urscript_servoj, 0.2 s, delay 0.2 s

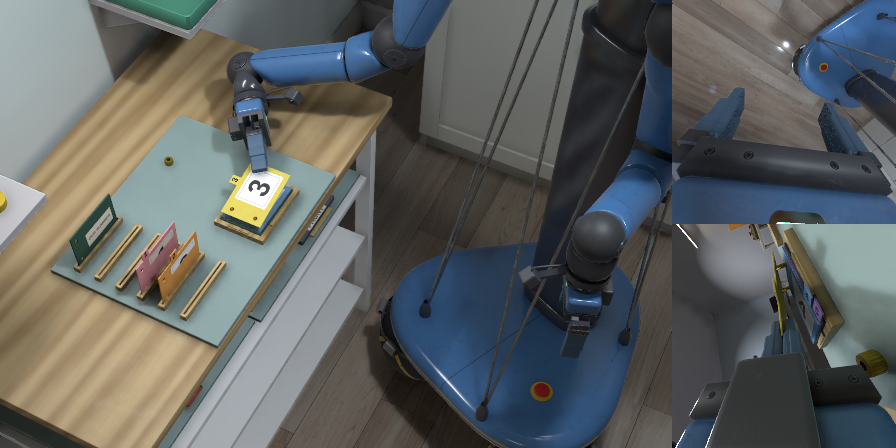R joints 48 12 62 75 -106 -13, 452 -324 66, 47 87 -16, -19 -7 -98, 6. L joints 21 -23 138 1 -114 116, 267 282 106, 3 -1 -100, -69 -72 -1, 94. Torso joints 673. Base. Camera 1164 850 1607, -38 -50 -78, -80 61 0
servoj([0.8456, 0.2028, 1.0764, 1.3090, -1.8514, -0.2230]) # right
rq_move(239) # right
servoj([0.3626, -0.4091, 2.4132, 0.0215, -1.9821, 2.0224]) # left
rq_move(0) # left
set_torso([0.673])
set_base([0.000, 0.000, 0.0000])

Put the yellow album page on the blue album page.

servoj([0.8434, 0.2089, 1.0538, 1.2866, -1.8372, -0.2425]) # right
rq_move(193) # right
set_base([0.000, 0.000, -0.0001])
